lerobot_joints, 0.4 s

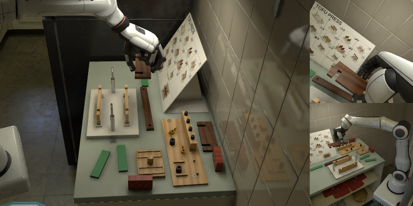R joints -9 6 95 -35 54 24, 675 60 235, 1 3 -100, 95 -32 0, 55, tips 20 29 176, 34 105 178, 9 104 178, -15 61 79, -31 60 72. Torso joints 457. Base. Camera 239 -964 950, 34 70 -62, 91 -41 3
{"j1.pos": -8.9, "j2.pos": 5.6, "j3.pos": 95.3, "j4.pos": -35.0, "j5.pos": 54.5, "j6.pos": 23.8, "grip.pos": 40, "thumb_x.pos": 20.2, "thumb_y.pos": 28.5, "thumb_z.pos": 176.3, "index_x.pos": 33.5, "index_y.pos": 105.4, "index_z.pos": 178.0, "middle_x.pos": 9.0, "middle_y.pos": 104.1, "middle_z.pos": 177.6, "ring_x.pos": -14.7, "ring_y.pos": 61.4, "ring_z.pos": 79.4, "little_x.pos": -31.3, "little_y.pos": 59.9, "little_z.pos": 71.9, "t1.pos": 456.8, "forward.pos": 0.0, "left.pos": 0.0, "turn_left.pos": 0.0}

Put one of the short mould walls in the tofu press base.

{"j1.pos": -8.8, "j2.pos": 5.7, "j3.pos": 95.3, "j4.pos": -35.0, "j5.pos": 54.4, "j6.pos": 23.8, "grip.pos": 29, "thumb_x.pos": 22.3, "thumb_y.pos": 46.7, "thumb_z.pos": 173.3, "index_x.pos": 32.7, "index_y.pos": 96.1, "index_z.pos": 176.8, "middle_x.pos": 8.6, "middle_y.pos": 96.7, "middle_z.pos": 176.1, "ring_x.pos": -15.0, "ring_y.pos": 61.9, "ring_z.pos": 79.1, "little_x.pos": -30.7, "little_y.pos": 59.8, "little_z.pos": 71.9, "t1.pos": 416.2, "forward.pos": -0.1, "left.pos": 0.0, "turn_left.pos": 0.0}
